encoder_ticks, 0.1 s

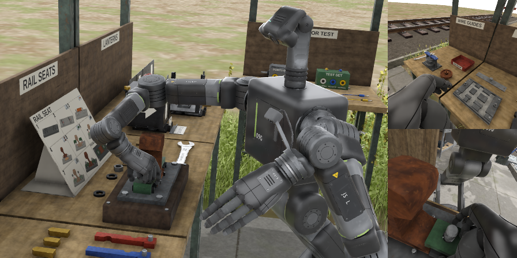R joints 87 38 -98 85 120 -104 -93, 374 -217 110, -18 -31 -93, -85 52 -1, 45, tips 15 6 124, 15 87 125, 7 44 73, -10 39 63, -22 39 57. L joints 22 54 30 120 68 -97 57, 418 403 319, 32 -56 -77, -87 -50 0, 96, tips 15 12 123, 21 -106 124, 4 -106 125, -13 -107 122, -28 -104 102. Torso joints 294. Base. Camera 876 1247 794, -39 -87 -31, -92 39 6
3041,2476,937,3017,3416,868,994,45,15,6,124,15,87,125,7,44,73,-10,39,63,-22,39,57,2299,2657,2391,3408,2823,939,2696,96,15,12,123,21,-106,124,4,-106,125,-13,-107,122,-28,-104,102,294,0,0,2048

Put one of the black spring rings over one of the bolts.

3041,2476,937,3017,3416,868,994,47,15,3,124,15,90,125,7,44,74,-10,39,65,-21,39,59,2299,2657,2392,3408,2823,939,2696,96,15,12,123,21,-106,124,4,-106,125,-13,-107,122,-28,-104,102,294,0,0,2048
